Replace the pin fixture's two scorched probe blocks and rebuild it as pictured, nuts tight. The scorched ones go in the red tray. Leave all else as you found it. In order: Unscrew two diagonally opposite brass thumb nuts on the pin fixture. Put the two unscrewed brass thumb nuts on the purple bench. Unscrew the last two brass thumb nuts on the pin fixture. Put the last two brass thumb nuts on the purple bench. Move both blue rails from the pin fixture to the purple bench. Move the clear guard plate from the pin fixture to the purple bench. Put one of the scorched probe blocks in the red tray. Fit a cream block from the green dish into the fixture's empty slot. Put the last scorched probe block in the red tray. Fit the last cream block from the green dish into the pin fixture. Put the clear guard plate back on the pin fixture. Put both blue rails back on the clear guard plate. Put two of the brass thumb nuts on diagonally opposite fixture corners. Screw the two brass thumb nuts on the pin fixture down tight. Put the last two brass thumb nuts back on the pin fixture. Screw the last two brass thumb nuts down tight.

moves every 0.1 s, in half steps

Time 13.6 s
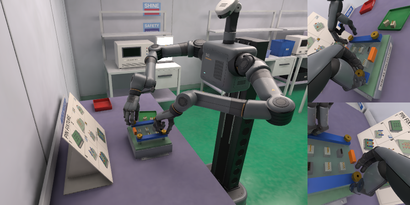C525 R473641487500600500458500409040t517518624i526575624m506575625r487540566e504572595 L514642464500600500594500466017t516471623i525438625m506436624r487459557e617590418

R503502497500570500500 L498496500500418502500t501486496i499507498m500506498
R501500496500582502500 L498496500500452502500t500497499i500502499m500502499
R498498498500578502500 Lt500501500i500499500m500499500r500501501
R493496503500558502500 Lt501501500i500498500
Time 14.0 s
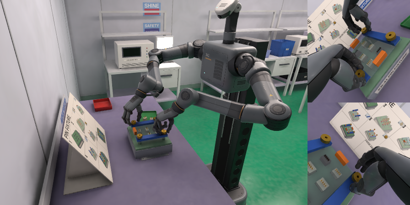C525 R473640487500600499416500446040t517518624i526575624m506575625r487540566e505579591 L513642464500600500600500495021t516473624i525437625m506435624r487459557e618598421

R490498508502536502500e500502482 Lt501501500i500498500m500498500
R492500506502516502500 Lt500502500i500498500m500497500
L498500500t500506500i501492500m500493500r500500502
L495500493t500509500i501490500m500491500r500501505
